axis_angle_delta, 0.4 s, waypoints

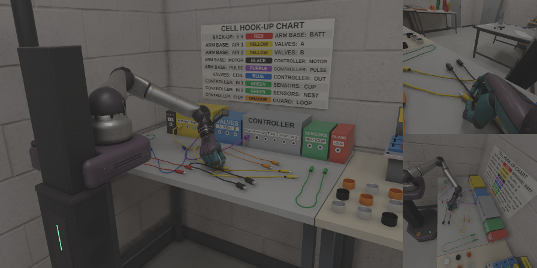R 425 -194 18, 16 -46 -88, -95 -32 0, 7, tips 17 31 106, 18 63 108, 6 44 74, -10 40 66, -22 40 60. Base. Camera -580 -785 509, 79 54 -29, 56 -83 -4

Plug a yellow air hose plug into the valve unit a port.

position: 0.7 -0.2 -1.5; rotation: 0.01 0.00 -1.00 14.5; gripper: 0.1; thumb: 0.0 0.5 0.0; index: 0.0 -0.5 0.0; middle: 0.0 0.0 0.0; little: 0.0 0.0 0.0
base: 0.0 0.0 0.0
